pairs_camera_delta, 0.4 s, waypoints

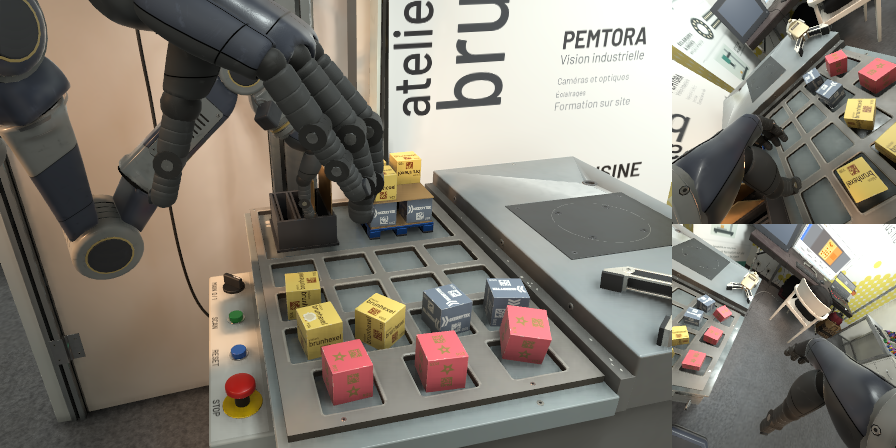R -45 -22 309, 2 90 44, 100 0 -5, 96, tips 15 -12 123, 21 106 124, 4 106 125, -13 107 122, -28 104 102. L -3 -23 771, 2 89 46, -99 8 -11, 58, tips 15 -10 124, 21 -83 126, 4 -83 125, -12 -84 122, -28 -86 109. Base. Camera 1157, -2 -90 -44

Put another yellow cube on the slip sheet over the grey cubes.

R: position x=+0 y=+0 z=+0 rotation rx=+0.1 ry=+0.0 rz=-0.1 | L: position x=-41 y=+60 z=-55 rotation rx=-0.7 ry=+0.8 rz=+0.7 grip=-1 thumb thumb_x=+0 thumb_y=+0 thumb_z=+0 index index_x=+0 index_y=+0 index_z=+0 middle middle_x=+0 middle_y=+0 middle_z=+0 ring ring_x=+0 ring_y=+0 ring_z=+0 little little_x=+0 little_y=+0 little_z=+0 | base forward=+0 left=+0 turn_left=+0.0
